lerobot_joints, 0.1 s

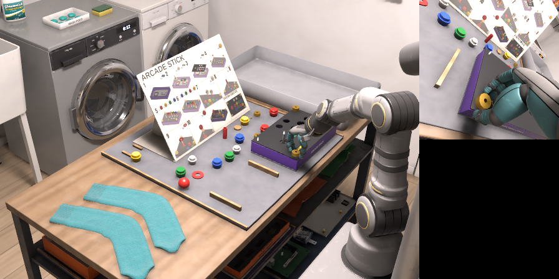R joints 39 1 3 126 29 21 -41, 409 -204 76, -1 0 -100, 94 -33 -1, 32, tips 13 17 104, 18 61 105, 3 61 105. Torso joints 500. Base. Camera -213 1033 1023, 51 -66 -55, -79 -62 1
{"j1.pos": 39.1, "j2.pos": 0.6, "j3.pos": 2.8, "j4.pos": 125.9, "j5.pos": 29.1, "j6.pos": 20.7, "j7.pos": -41.4, "grip.pos": 40, "thumb_x.pos": 12.9, "thumb_y.pos": 16.8, "thumb_z.pos": 104.5, "index_x.pos": 17.7, "index_y.pos": 61.4, "index_z.pos": 105.0, "middle_x.pos": 2.9, "middle_y.pos": 61.2, "middle_z.pos": 105.1, "t1.pos": 499.7, "forward.pos": 0.0, "left.pos": 0.0, "turn_left.pos": 0.0}

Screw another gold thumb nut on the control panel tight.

{"j1.pos": 43.4, "j2.pos": 5.8, "j3.pos": 1.3, "j4.pos": 119.9, "j5.pos": 46.5, "j6.pos": 36.3, "j7.pos": -80.3, "grip.pos": 40, "thumb_x.pos": 12.9, "thumb_y.pos": 16.1, "thumb_z.pos": 104.1, "index_x.pos": 17.6, "index_y.pos": 60.6, "index_z.pos": 105.0, "middle_x.pos": 2.9, "middle_y.pos": 61.3, "middle_z.pos": 105.0, "t1.pos": 499.7, "forward.pos": 0.0, "left.pos": -0.1, "turn_left.pos": 0.0}
